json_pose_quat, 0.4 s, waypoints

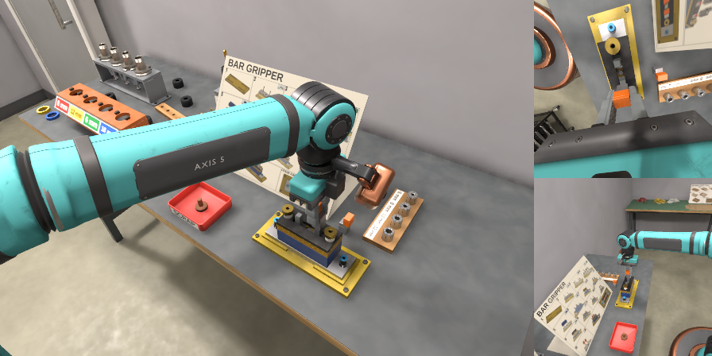R 529 -341 143, 0 0 -100, 95 -30 0, 23. Camera 90 -457 666, 66 32 -68, 37 -93 -9
{"arm": {"position": [0.529, -0.341, 0.143], "rotation": [0.000, -0.806, -0.592, -0.002], "gripper": 0.023}}

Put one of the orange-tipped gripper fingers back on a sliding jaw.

{"arm": {"position": [0.529, -0.341, 0.121], "rotation": [0.001, -0.806, -0.592, 0.001], "gripper": 0.000}}
